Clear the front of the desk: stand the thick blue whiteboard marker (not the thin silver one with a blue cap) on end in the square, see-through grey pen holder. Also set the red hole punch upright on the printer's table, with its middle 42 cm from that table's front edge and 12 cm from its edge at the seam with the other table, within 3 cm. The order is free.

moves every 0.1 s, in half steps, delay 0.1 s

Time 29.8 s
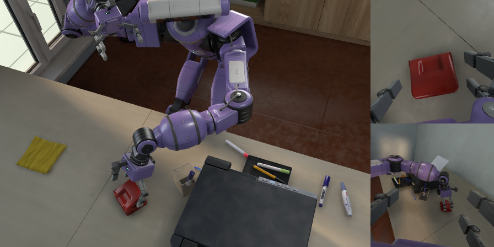C551 R430703509544527414412496453128e352742601 L430783409465591477443500582128e529729457

L512420508
L514426510
L514434510
L514446508e511468507
L511456507
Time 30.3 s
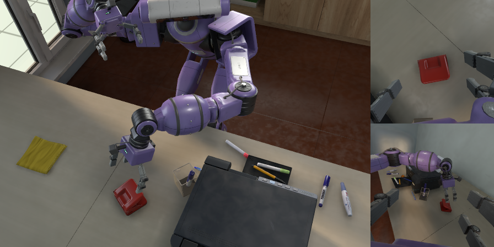C551 R430703509544527414412496453128e352742601 L433762411465591477444500583128e531720458

L507474506
hold
hold
hold
hold
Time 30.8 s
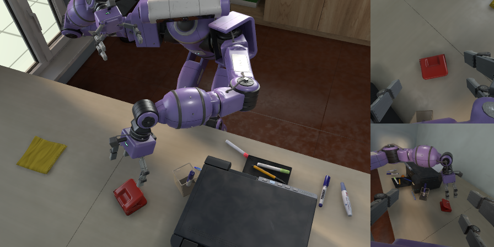C551 R430703509544527414412496453128e352742601 L434755412465591477443500582128e532716458

hold
hold
hold
hold
hold
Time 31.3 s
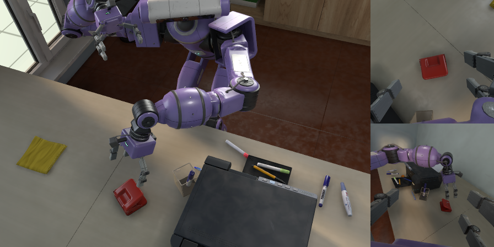C551 R430703509544527414412496453128e352742601 L434756412465591477443500582128e532716458

done
